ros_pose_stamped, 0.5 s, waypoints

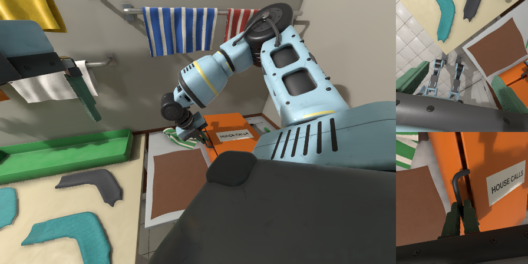R 386 -414 914, -35 -42 -83, -53 -64 55, 8. L 428 -61 1178, 0 0 -100, 0 -100 0, 110. Base. Head -54 40. Camera 172 -69 1298, 45 -62 -64, -81 -58 0
right_pose: {position: {x: 0.3860, y: -0.4139, z: 0.9135}, orientation: {x: 0.900, y: -0.326, z: -0.098, w: 0.271}}
right_gripper: {position: 0.0080}
left_pose: {position: {x: 0.4280, y: -0.0605, z: 1.1775}, orientation: {x: 1.000, y: 0.001, z: 0.000, w: 0.000}}
left_gripper: {position: 0.1100}
base: {forward: 0.0000, left: 0.0000, turn_left: 0.000}
head: {pan: -0.948, tilt: 0.701}

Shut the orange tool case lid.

right_pose: {position: {x: 0.3865, y: -0.4142, z: 0.9092}, orientation: {x: 0.899, y: -0.325, z: -0.100, w: 0.275}}
right_gripper: {position: 0.0060}
left_pose: {position: {x: 0.4279, y: -0.0607, z: 1.1776}, orientation: {x: 1.000, y: 0.001, z: 0.000, w: 0.000}}
base: {forward: -0.0001, left: 0.0000, turn_left: 0.000}
